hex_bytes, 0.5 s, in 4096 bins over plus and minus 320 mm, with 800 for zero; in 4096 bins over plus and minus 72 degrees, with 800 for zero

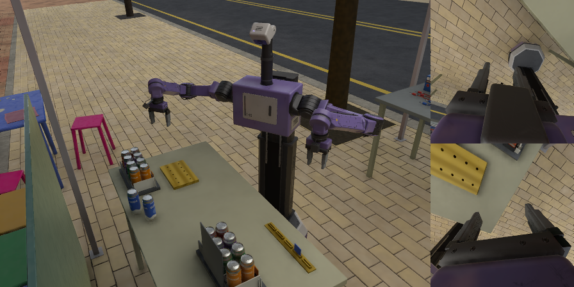R -353 824 1725, -1 100 -1, -90 -1 44, 94. L 390 830 1247, 0 100 0, -80 0 61, 53. Base. Camera 1057, -3 49 87, 100 6 0

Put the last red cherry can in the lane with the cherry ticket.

7FB7FE7FE80080080000080080080080080080070D800800800
